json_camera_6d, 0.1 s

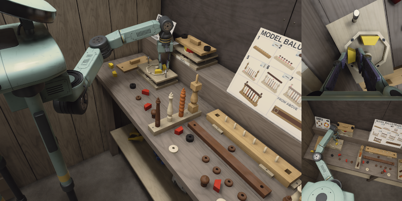R 78 -208 1388, 0 79 61, -99 9 -11, 29. Base. Camera 763, 0 -79 -61
{"arm": {"position": [0.078, -0.208, 1.388], "rotation": [0.142, 0.606, -0.783, -0.990, 0.088, -0.112], "gripper": 0.029}, "base": [0.000, 0.000, 0.000]}

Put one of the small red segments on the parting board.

{"arm": {"position": [0.078, -0.212, 1.385], "rotation": [0.142, 0.606, -0.783, -0.990, 0.087, -0.112], "gripper": 0.035}, "base": [0.000, 0.000, 0.000]}
